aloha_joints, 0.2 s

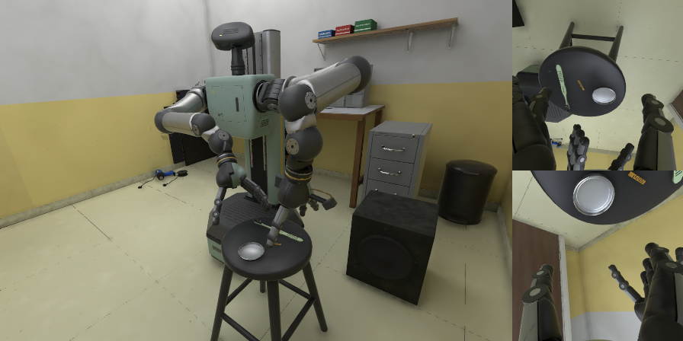R joints 77 -19 -85 71 -48 -30 19, 488 388 592, 33 62 -71, -80 58 13, 126, tips 0 -75 145, 23 74 147, 0 74 147, -23 74 147. L joints 128 70 -139 85 -80 26 -81, 457 520 582, -7 -21 -98, 100 -1 -7, 126, tips 0 76 145, 23 -102 129, 0 -74 147, -23 -102 129. Torso joints 354. Camera 905 801 933, -71 -61 -35, -63 77 -5
[2.238, 1.223, -2.431, 1.477, -1.403, 0.447, -1.406, 1.00, 0.000, 0.076, 0.145, 0.023, -0.102, 0.129, 0.000, -0.074, 0.147, -0.023, -0.102, 0.129, 1.336, -0.323, -1.484, 1.232, -0.835, -0.521, 0.333, 1.00, 0.000, -0.075, 0.145, 0.023, 0.074, 0.147, 0.000, 0.074, 0.147, -0.023, 0.074, 0.147, 0.354]

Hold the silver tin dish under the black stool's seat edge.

[2.247, 1.219, -2.445, 1.478, -1.396, 0.452, -1.403, 1.00, 0.000, 0.076, 0.145, 0.023, -0.102, 0.129, 0.000, -0.074, 0.147, -0.023, -0.102, 0.129, 1.335, -0.324, -1.485, 1.231, -0.835, -0.520, 0.333, 1.00, 0.000, -0.075, 0.145, 0.023, 0.074, 0.147, 0.000, 0.074, 0.147, -0.023, 0.074, 0.147, 0.354]
